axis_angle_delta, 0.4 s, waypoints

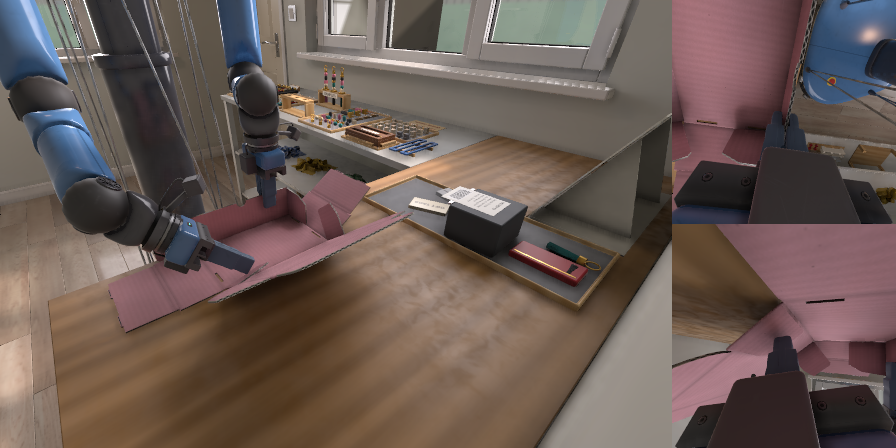R 522 -43 805, 31 72 -62, -95 22 -22, 0. L 364 94 817, -4 0 -100, -100 0 4, 6. Base. Camera 963 -205 1158, -66 54 -53, 64 77 0

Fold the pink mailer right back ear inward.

right position: -4.0 -1.4 5.8; rotation: -0.43 -0.41 0.80 6.4
left position: 0.0 0.0 -0.3; rotation: 0.15 -0.55 -0.82 0.3; gripper: 0.0
